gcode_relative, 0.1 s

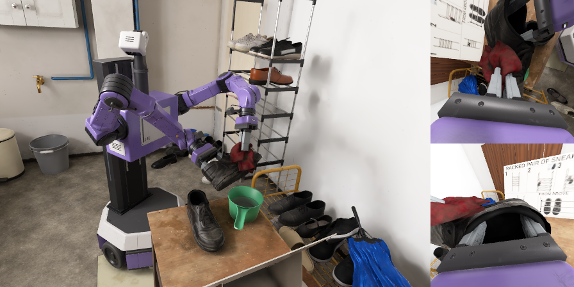R 545 -90 764, 95 -11 -29, -13 -99 -7, 75. L 572 20 823, 21 -43 -88, -78 46 -42, 11. Base. Camera 951 -834 1277, -46 77 -43, 84 54 6

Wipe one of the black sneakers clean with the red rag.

T1 G91 G1 X0.0 Y0.0 Z0.0 A0.0 B0.0 C0.0 S94.0
T2 G91 G1 X2.0 Y21.3 Z-6.2 A0.0 B0.0 C0.0 S6.2
